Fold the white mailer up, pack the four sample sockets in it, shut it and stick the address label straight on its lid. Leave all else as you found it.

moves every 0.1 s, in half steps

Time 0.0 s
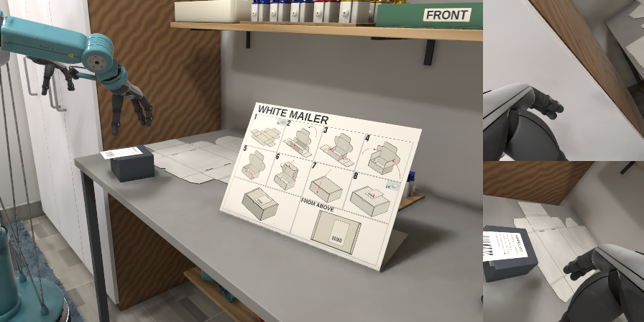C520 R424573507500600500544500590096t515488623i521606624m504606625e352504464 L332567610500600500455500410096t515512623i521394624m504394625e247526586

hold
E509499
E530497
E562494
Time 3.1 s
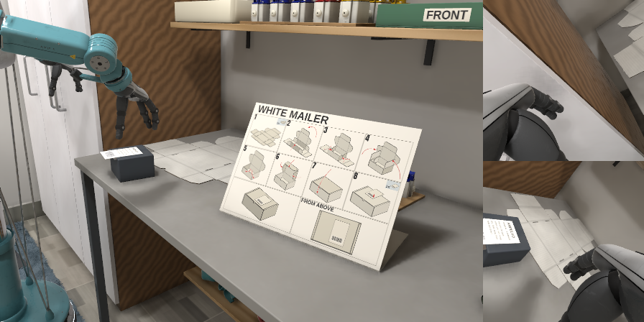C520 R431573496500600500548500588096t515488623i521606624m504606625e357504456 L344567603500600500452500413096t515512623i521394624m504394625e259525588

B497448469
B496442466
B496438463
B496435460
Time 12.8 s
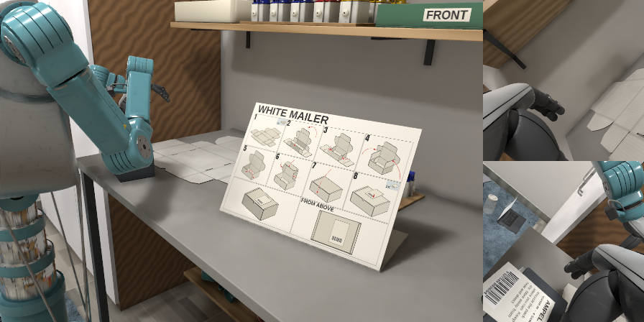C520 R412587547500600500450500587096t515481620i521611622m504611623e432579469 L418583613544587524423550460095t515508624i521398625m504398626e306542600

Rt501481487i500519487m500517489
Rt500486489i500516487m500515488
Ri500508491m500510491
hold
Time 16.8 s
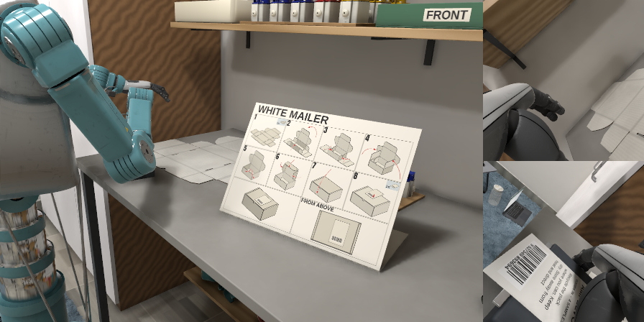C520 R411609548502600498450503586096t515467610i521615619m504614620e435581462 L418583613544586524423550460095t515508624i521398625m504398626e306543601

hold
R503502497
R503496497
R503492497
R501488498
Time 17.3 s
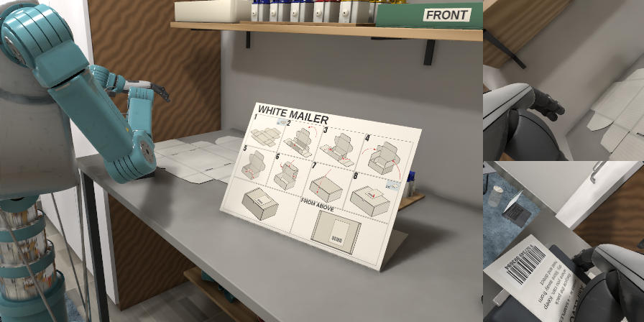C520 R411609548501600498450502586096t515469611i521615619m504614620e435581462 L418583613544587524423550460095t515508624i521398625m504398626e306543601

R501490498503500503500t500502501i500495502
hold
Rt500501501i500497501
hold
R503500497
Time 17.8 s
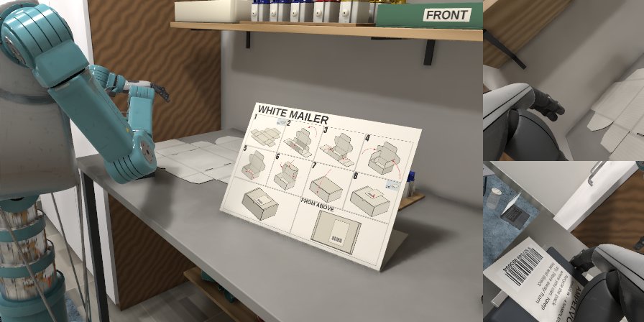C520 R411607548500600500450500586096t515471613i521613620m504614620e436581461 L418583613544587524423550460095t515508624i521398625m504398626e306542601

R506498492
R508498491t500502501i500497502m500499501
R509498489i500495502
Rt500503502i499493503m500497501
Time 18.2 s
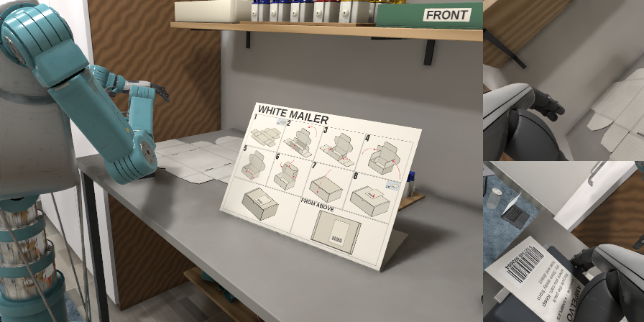C520 R412607547500600500450500586096t515473614i522617618m504615620e436581461 L418583613544587524423550460095t515508624i521398625m504398626e306543601

Rt500503502i499491504
Rt500503501i499490504
Rt500503501m500495501
Rt500503501i499489504
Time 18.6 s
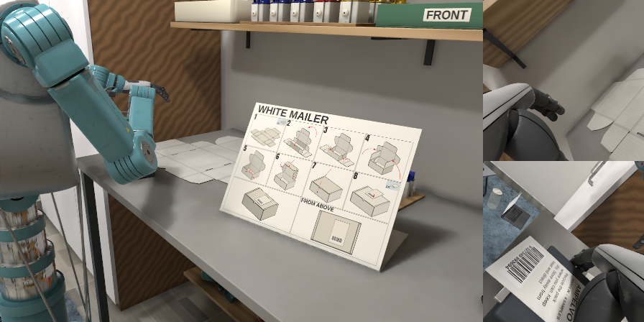C520 R412607547500600499450501586096t515478616i521616618m504615620e436581461 L418583613544587524423550460095t515508624i521398625m504398626e306543601

Rt500503501i499489504m500495501
Rt500503501i499488504m500495501
R501500498500500500500t500503502m500495501
Rt501503502i499488504
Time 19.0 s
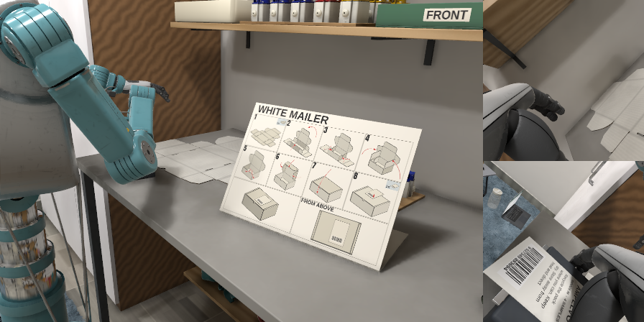C520 R412607547500600499450501586096t515480618i521613619m504613621e436581461 L418583613544587524423550460095t515508624i521398625m504398626e306543600

Rt501508504i500484507m500491504
Rt501512504m500491504
Rt501513504i499483506m500491503
Rt501514504
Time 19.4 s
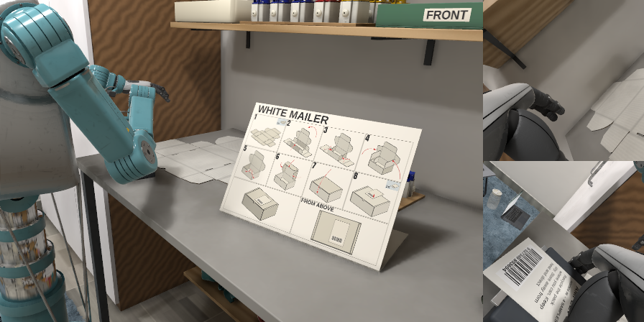C520 R412607547500600500449500586096t515481619i521613620m504611623e436581461 L418583613544587524423550460095t515508624i521398625m504398626e306543600

R504504493t501514504i499481506
R506504489t501515505i499480506m500491502 L501498498
R507502488500502500500t501516504i499479506m500490502
hold
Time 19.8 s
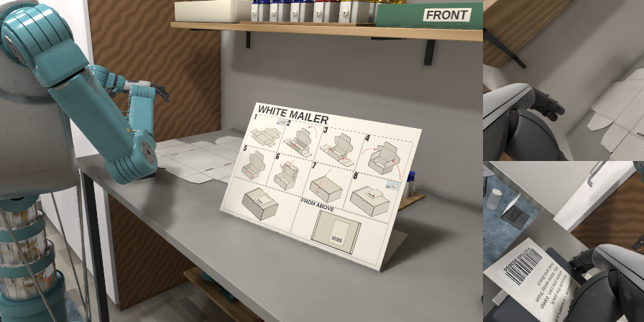C520 R412607547500600500450500586096t515482619i521614620m504612623e436581460 L418583613544587524423550460095t515508624i521398625m504398626e306543601

Rt501517505i499477507m500488502 L500498497
Rt501518505i499475507
hold
R507504488t502521505i499474507m501487502
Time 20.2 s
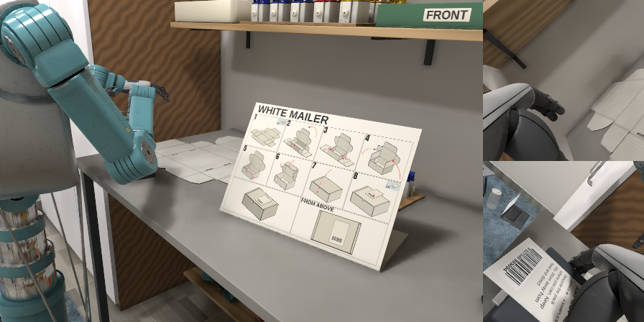C520 R412606546500600500450500587096t515482619i521614620m504612623e436581460 L417582613544587524423550460095t515508624i521398625m504398626e306542601

R519504474
R530504457t502523505i499473507
R543504439t501524505m500485502
R548504430t500525505i499472507
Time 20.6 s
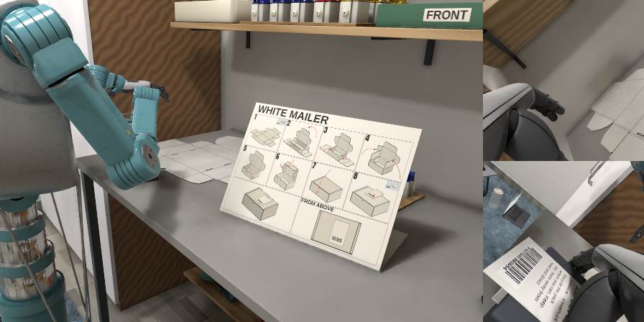C520 R417606539500600500450500587096t516483620i521615620m504613622e439581454 L417582613544587524423550460095t515508624i521398625m504398626e306542601

R551504426t500526505
R555506418498502499500t501527505i499470507m500483502
R556504417
R558506415t501528505i499468508
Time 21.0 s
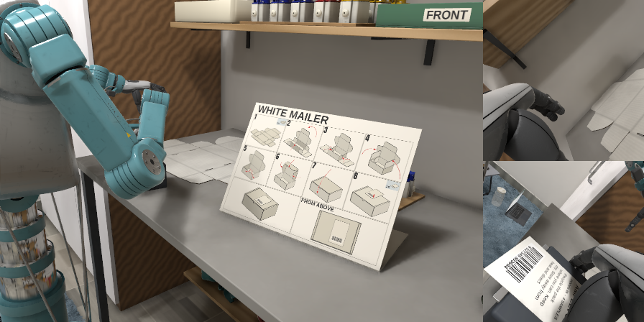C520 R426606525500600501451499587096t517484620i521615619m504614622e444579438 L417582613544586523423550460095t515508624i521398625m504398626e306542601

R556506417
R557506415498502499500
R559506416
R556506420e508464418
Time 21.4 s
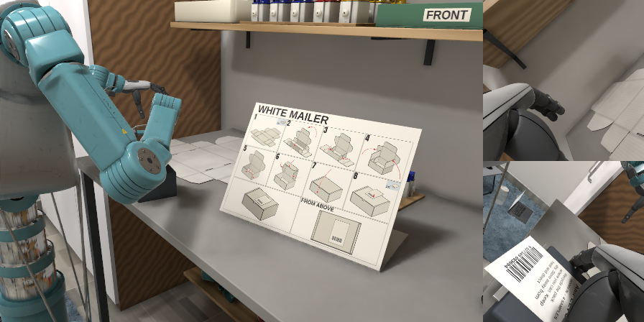C520 R436606510500600501451499587096t517484620i521616619m504614622e448574422 L417583613544586523423550460095t515508624i521398625m504398626e305542600

R561506418497502500500
R562506416
R560504422500502500500
R561504423
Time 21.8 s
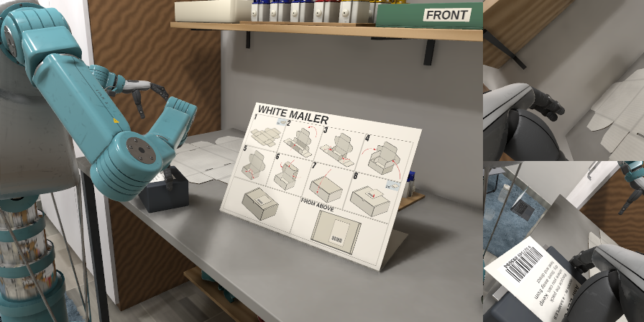C520 R447606495499600501452499588096t518484621i522616619m504614622e450565407 L417583613544586523423550460095t515508624i521398625m504398626e306542600

R564506423498502499500
R568506418
R568506419498502499500
R569506420
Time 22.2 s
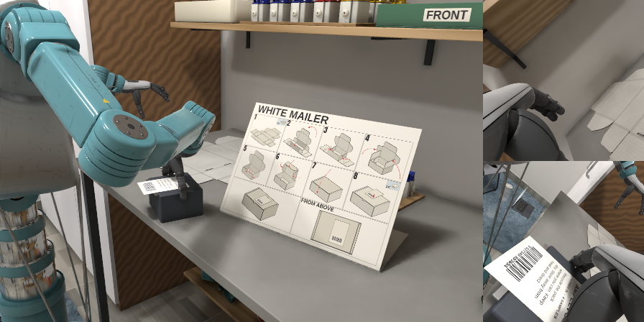C520 R458606482499600501454498589096t518485621i522616619m504614622e451553395 L417583613544586523423550460095t515508624i521398625m504398626e305542600

R568506421497502497500e498448459
R569508420
R568506418497502497500
R568506421
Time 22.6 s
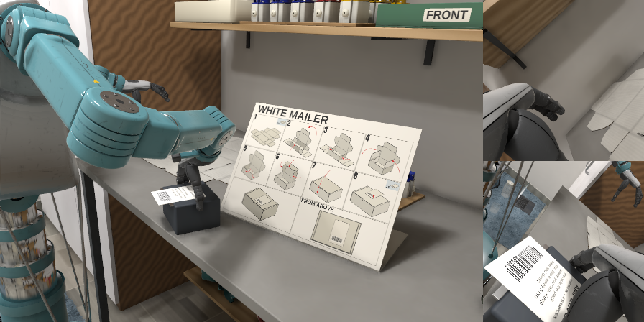C520 R470606468499600501455499589096t518485621i522616619m504614622e450543388 L417582613544586523423550460095t515508624i521398625m504398626e306542601

R567506423498502499500
R570506423
R571506421497502497500
R571506421
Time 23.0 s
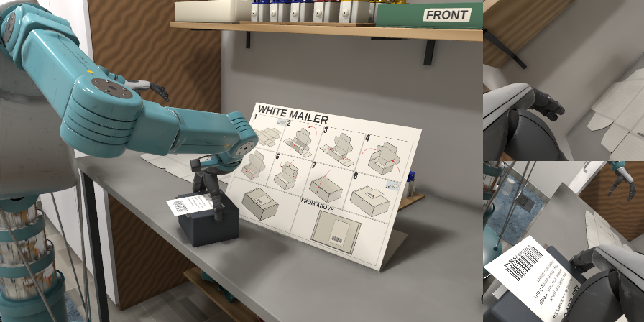C520 R481606455499600501456499590096t519485621i522616619m504614622e449538385 L417583613544586523423550460095t515508624i521398625m504398626e305542601

R571506421497502497500
R570506423
R570506423
R570506425497502497500
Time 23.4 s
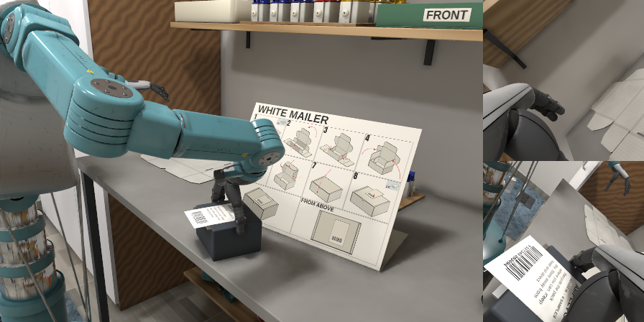C520 R493606442499600501457499590096t519485621i522616619m504614622e450539385 L417583613544586523423550460095t515508624i521398625m504398626e305542601

R563506430
R555506439
R546506447
R539506457
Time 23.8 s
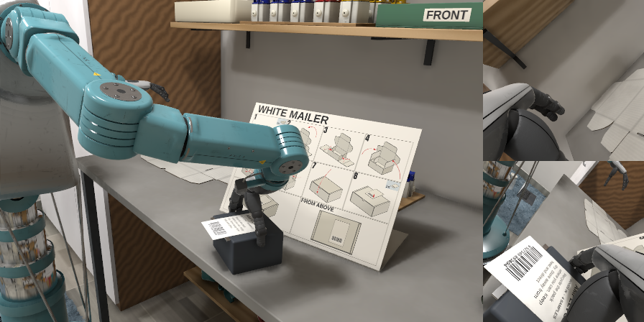C520 R503606432500600500457500590096t519484620i522615619m504613622e453540389 L417582613544587524423550460095t515508624i521398625m504398626e306542601

R523504472500500500500
hold
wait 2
Rt500525505i499478507m500488502
Rt499506502i500494503m500497501
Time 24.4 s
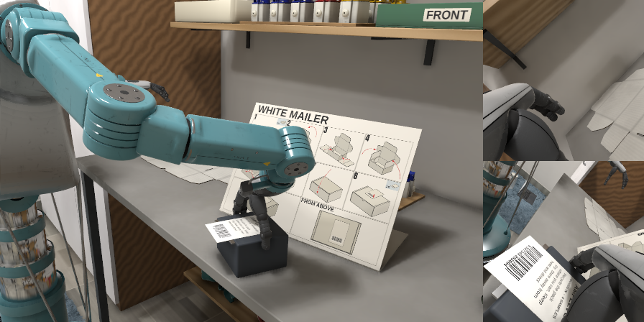C520 R504607430500600500457500590096t520484620i522616619m504613622e454541390 L417582613544587524423550460095t515508624i521398625m504398626e306542601

Rt500499500i500501500m500501500
Rt500498499i500500499m500501499
Rt500498499i500499500m500501499
Rt500497498i500499499m500500498
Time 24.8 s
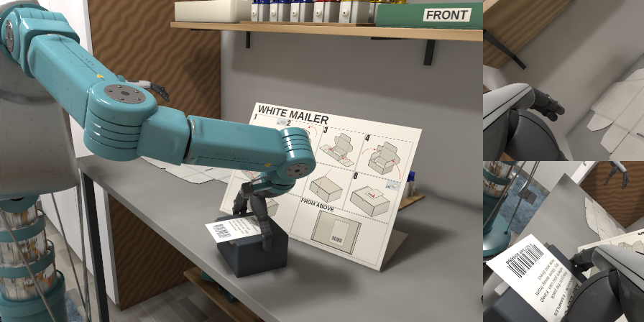C520 R505607429500600500457500590096t520482620i522620617m504617621e454541390 L418582613544587524423550460095t515508624i521398625m504398626e306542601

Rt499494496i499502497m500504495
Rt502492495i499503496m500506494
Rt498494496i499502497m500505495
Rt496496498i500500499m500502499
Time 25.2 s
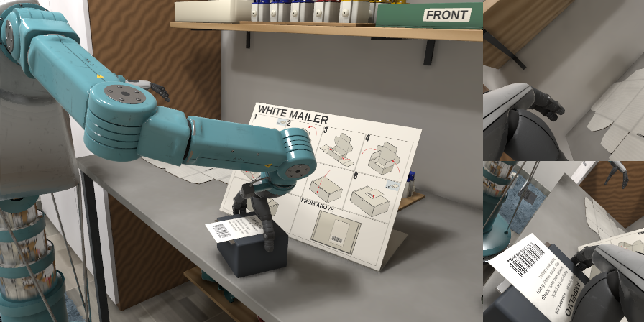C520 R505607429500600500457500590096t520474615i521623613m504622615e454541390 L418582612544587524423550460095t515508624i521398625m504398626e306542601

Ri500499501m500499501
Rt497499499i500499502
R500494500
R500468500i500499501
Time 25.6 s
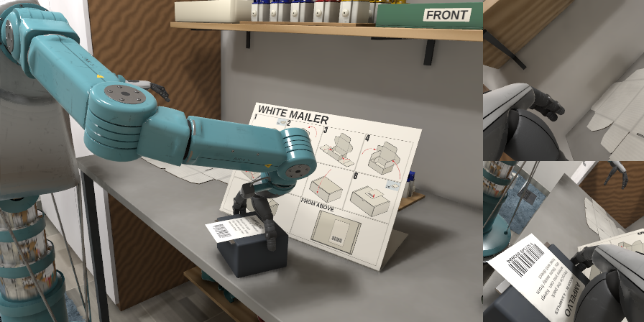C520 R505607429500600500457500590096t516473614i521622614m504622616e454541390 L418582613544587524423550460095t515508624i521398625m504398626e306542601

R497444503500502500500e501454480
R484436523503508500500e489448470
R466446550506512499500
R447464576508518499500
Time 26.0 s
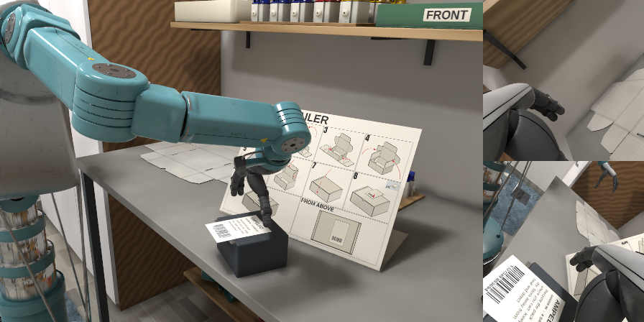C520 R502595434501600502462499592096t514473614i521621615m504622616e451532384 L418582613544586524423550460095t515508624i521398625m504398626e306542601

R433478593513524497500
R427484600514528499500e448540478
R427486603514528499500e459528484
R430488606514528499500e474518491
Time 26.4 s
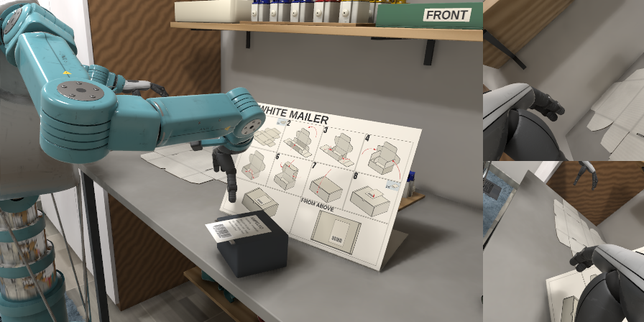C520 R487591455503600509479492598096t514473614i521621615m504622616e442539380 L418582613544587524423550460095t515508624i521398625m504398626e306542601

R436490608515530497500e488510498
R445492613515530497500
R455494616515528497500 L504502501
R472498609515526497500e549502535 L518508507500498500500
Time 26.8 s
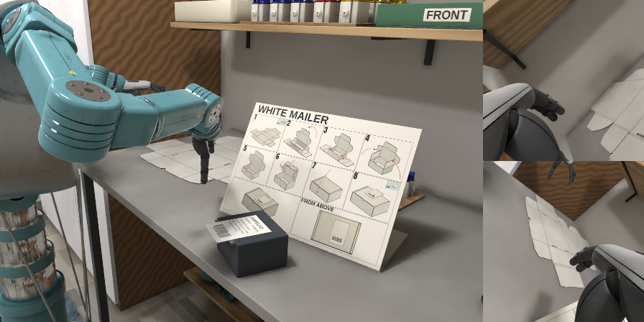C520 R476589478508598517500483599096t514473614i521621615m504622616e445538381 L418582613544587524423550460095t515508624i521398625m504398626e306543600

R483500598514524499500e528556547 L533514514500496500500
R492504600513524497500e503616568 L540518518500494500500
R499506614514526496500e491646599 L544522519500492500500
R505506626514528496500e483642624 L549524522500492500500
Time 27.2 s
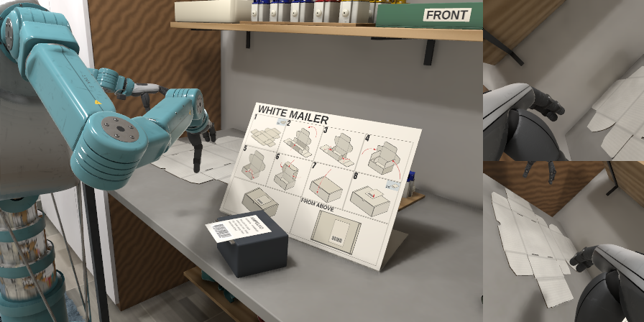C520 R473589499513596524517474595096t514473614i521621615m504622616e448557395 L426586616543587525425550457095t515508624i521398625m504398626e314548600

R511508631514530496500 L552524525500494500500
R520510629514530496500 L549522528500494500500
R536516623514528496500 L545522530
R553520614513528497500 L543522536500496500500
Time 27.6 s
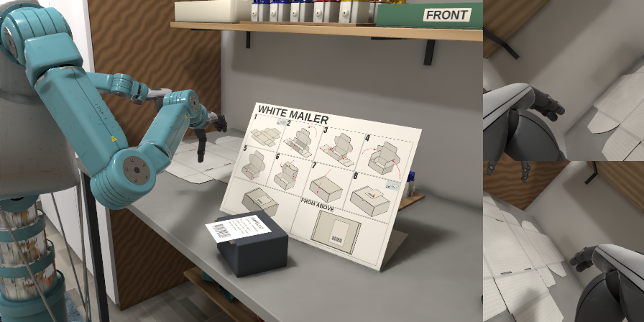C520 R478591526520593530536464586096t514473614i521621615m504622616e443578424 L436591622542587527427550454095t515508624i521398625m504398626e325552599

R569524604511526496500 L541520539
R581524596509524495500 L541518542501498498500
R589526590509522495500 L539520540501498498500
R592528587509522495500 L539520540
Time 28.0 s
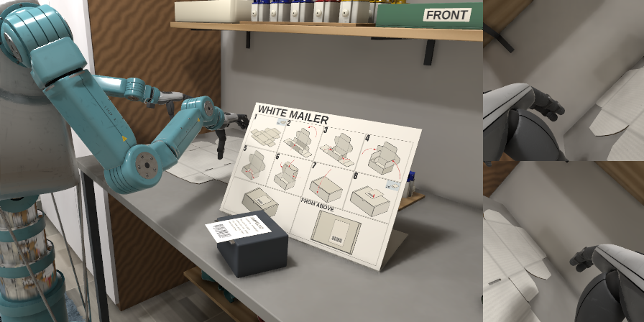C520 R494596546527590533550457575096t514473614i521621615m504622616e442580447 L444595630542587528428550453095t515508624i521398625m504398626e335554597

R592528587510522498500e527466595 L538520542500496500500
R590526583508522496500e538450592 L538518542
R588522573508520496500 L535516537
R576520565507518495500 L530514533
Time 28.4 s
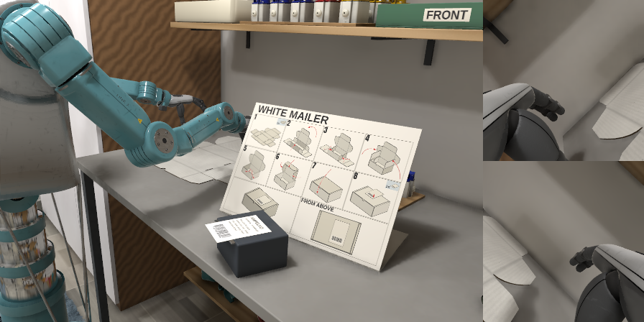C520 R513601563533588535561452563096t514473614i521621615m504622616e447572467 L452599639541587528428550451095t515508624i521398625m504398626e346554595

R544514544 L519508521500498500500
R516506518
hold
R501500498501500498500
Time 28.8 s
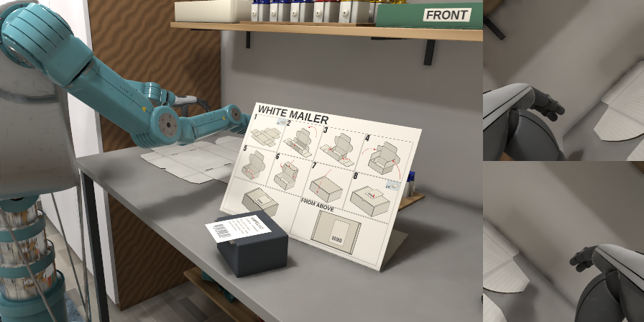C520 R519602568536587534563450560096t514473614i521621615m504622616e447566477 L455600641541587528429550451095t515508624i521398625m504398626e351553594

hold
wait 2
L500500500
Rt501501501i500498502m500499501
Rt502504504i500494505m500496503
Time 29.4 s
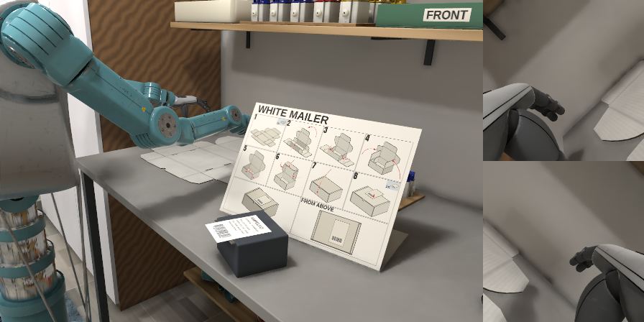C520 R519603569536586535563450560096t515473614i521621615m504621616e447566477 L455600642541587529429550451095t515508624i521398625m504398626e351554594

Rt502509506i500489507m500491506
Rt500512507i500487507m500488508
Rt502510505m500489506
hold
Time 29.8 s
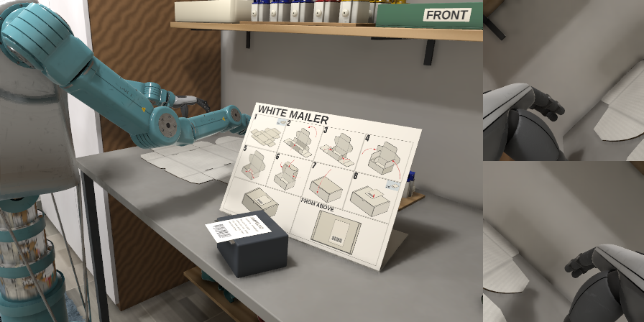C520 R519603569536586535563450560096t516484622i521608623m504609624e447566477 L455600642541587529429550451095t515508624i521398625m504398626e351554594

Rt499503501
hold
hold
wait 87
R500502500t500503501i500498501m500499500 L500504500
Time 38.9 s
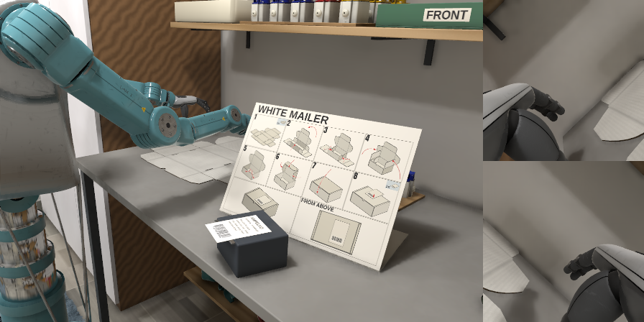C520 R519603569536586535563450560096t515488623i521606624m504607625e447566477 L455600642541587529429550451095t515508624i521398625m504398626e351554594

R500520500t500512502i500489502m500493501 L503520500
R498538499t500516501i500484501m500488500 L504538498
R498548499i500487500m500488500 L503548497
R497544500t500504500i500497500m500490500 L500546497
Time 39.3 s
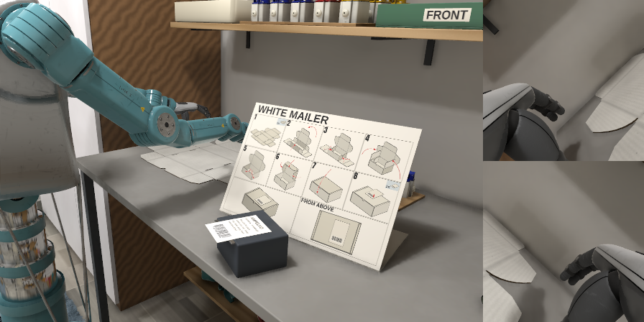C520 R519610568536586535562450560074t516503624i521590625m505594625e446566478 L455608641541587528429550451095t515508624i521398625m504398626e353557591

R497534500t500502500i500499500 L500534497
R496526499 L500526497
R498520499 L500520497
R497514500e503492505 L500516497
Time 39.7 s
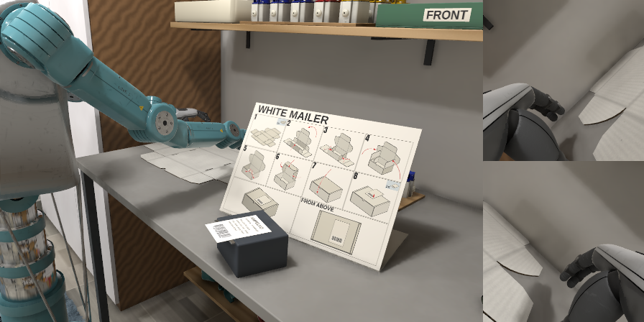C520 R518614569536586535562449559070t515505624i521590625m505590625e445565481 L455613641541587529429550451095t515508624i521398625m504398626e356560587

R498514499t500499500e504496501
hold
hold
Rt501497500
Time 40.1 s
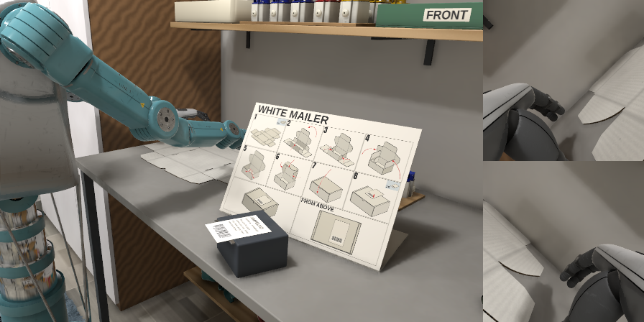C520 R518615569536587535562450560069t514506624i521590625m505590625e446564482 L455613640541587528429550451094t515507624i521398625m504398626e356560587

hold
Rt502496500 Lt501502500 B496500500
B484500500
Rt502494500 Lt501503499 B468501500
Rt502489500 Lt501508498 B454501500
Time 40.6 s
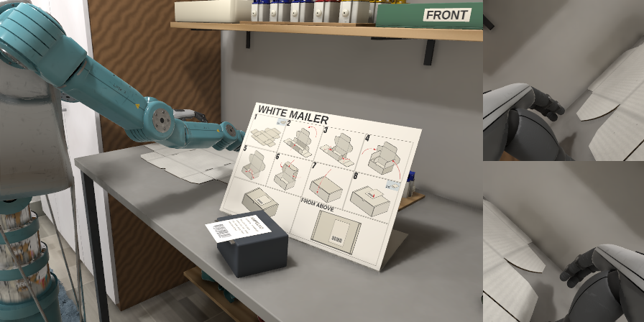C520 R514615565536587535563450560063t515512624i521590625m505590625e441563478 L451614637540587528428549450089t515502626i521398625m504398626e351559583

Rt501487500 Lt501510497 B448501500
Rt500487500 Lt500509497 B450501500
Rt500487499 Lt500508497 B459501500
Lt500508498 B473501500
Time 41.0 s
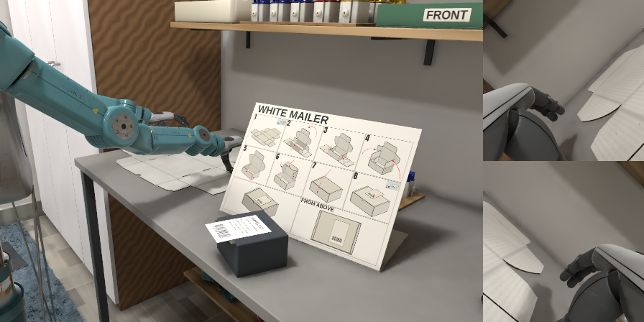C520 R496614551536586535562449559068t516507625i521590625m505590625e424564465 L433613623541587529429550451094t516507624i521398625m504398626e335560570

Rt499488499
Rt499489499
L503510503
Lt500501500
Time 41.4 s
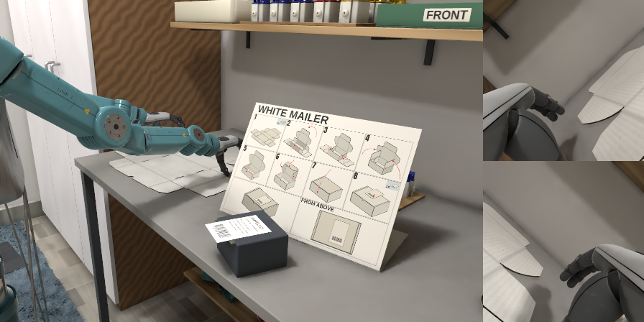C520 R494614551536586535562450560075t515500624i521590625m505590625e422563463 L431613622541587528429549450096t515513623i521398625m504398626e333559569

Rt500495499 Lt500499500
Rt500496499 Lt500498500
R501518493t500497499 Lt500498501
Rt501498500 Lt500498501
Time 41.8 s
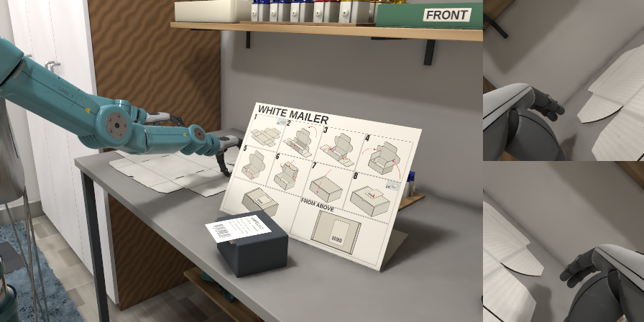C520 R494614551535587535563450560075t515500624i521590625m505590625e423563463 L431613622541587528428549450096t515512623i521398625m504398626e333559569

Rt501498500 Lt500497501
Rt501499500 Lt500496501
R503504503500500500500 L503504503500500500500
R506506505500502500500t500499500 L507506498t500495501
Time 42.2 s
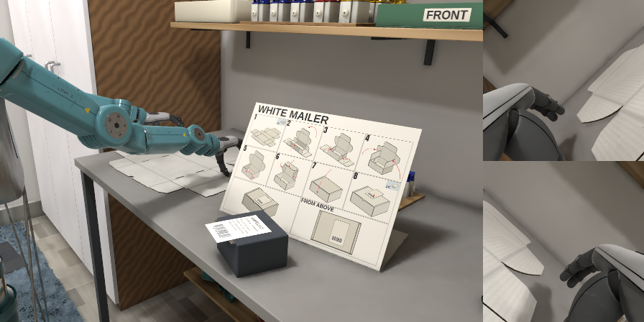C520 R494614550535587534563451560074t515501624i521590625m505590625e423563463 L431613621540588527428548450096t515511623i521398625m504398626e332559569

R502512510t501500500 L512510492503500497500t501495501
R492514506500500497500t501501500 L507510485t501497501
R490514500t502501501 L500510487t503498501
R484514484e489546457 L493510481
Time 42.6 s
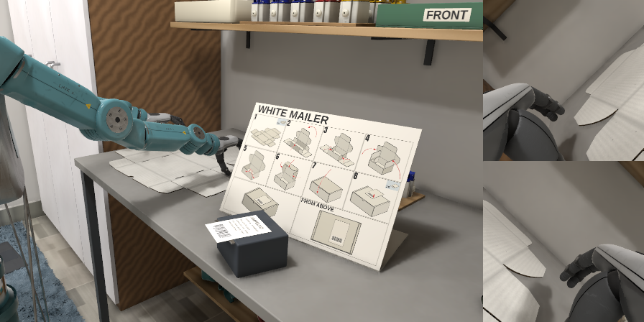C520 R494614552536587534563451560071t512504624i521590625m505590625e422560467 L432613619540587528428549451091t512504625i521398625m504398626e332560568

R470512464t504499501e484574422 L477510471t505502500
R456512450e476578410 L466508459t505506499
R451510446t502492500e474564416 L462508455t505509498
R451510446t501491499 L461508457t503510498
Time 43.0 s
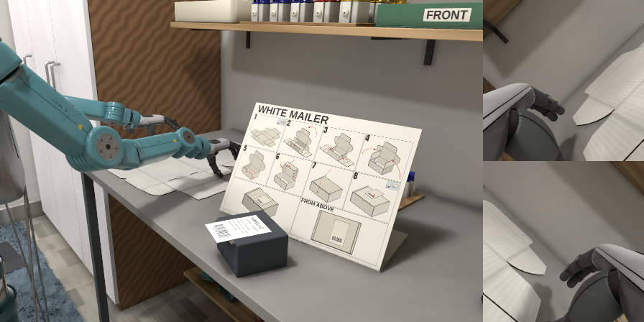C520 R487615544536587534563450560065t516510625i521590625m505590625e419574451 L427613612541587528429550451088t516501626i521398625m504398626e322565568

R453510448t500490499 L462508455t502510497
R454510446t500489499 L460508454t502511497
R455510447t499489499 L460510454t501511497
R455510447t499489499 L460510454t500510497
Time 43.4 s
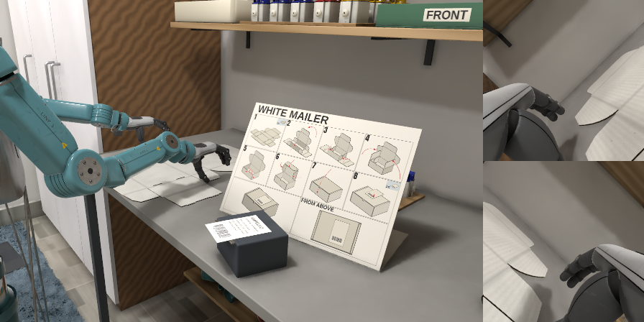C520 R477615534536587535563450560068t517507625i521590625m505590625e413582437 L419613603541587528429550451092t517505624i521398625m504398626e311569567

R455512447t498489499 L460510454e454512490
R454512446t498489499 L460510454
R454512446t498488499 L460510454
R454512446t498488498 L460510454t502506498
